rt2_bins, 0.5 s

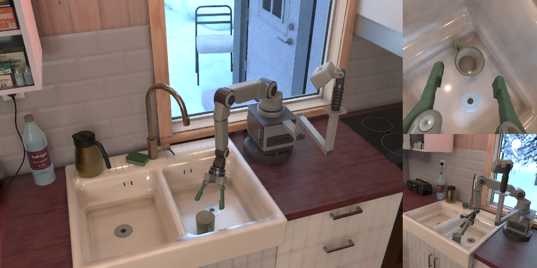R 382 255 137, 37 33 -87, 67 -74 0, 100. Camera 798 1516 1303, -25 -81 -53, -95 30 -2

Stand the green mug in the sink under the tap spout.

0 140 140 99 128 128 128 0
